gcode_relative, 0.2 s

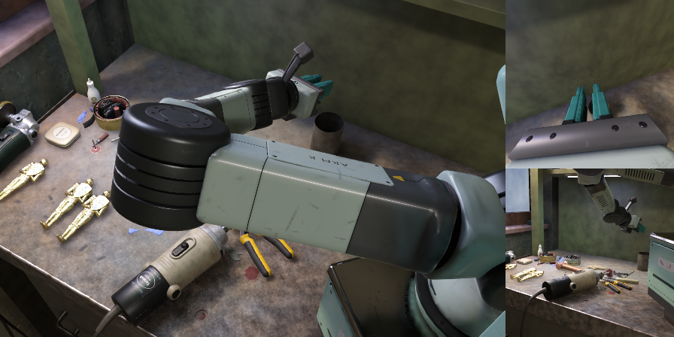R 477 -17 197, 48 -79 -38, -85 -53 3, 16. Camera -171 320 802, 61 -19 -77, -28 -96 2

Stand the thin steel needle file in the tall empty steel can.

G91 G1 X-8.7 Y9.3 Z-27.3 A7.8 B5.8 C2.6 S29.9
